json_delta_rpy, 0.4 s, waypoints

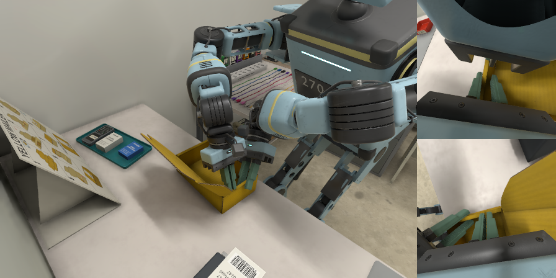R 522 80 877, -5 35 -94, 99 12 0, 4. L 470 81 857, 58 43 -70, 13 -89 -43, 20. Base. Camera 817 441 1380, -42 -68 -60, -86 51 3

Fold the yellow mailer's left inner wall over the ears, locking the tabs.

{"right": {"position": {"x": 68.0, "y": -4.5, "z": -4.9}, "rotation": {"roll": -0.4, "pitch": -0.4, "yaw": -1.8}, "grip": 0.06}, "left": {"position": {"x": 68.4, "y": -3.3, "z": 2.1}, "rotation": {"roll": 0.1, "pitch": 0.3, "yaw": -2.0}, "grip": 0.17}, "base": {"forward": 0.1, "left": 0.1, "turn_left": 0.0}}
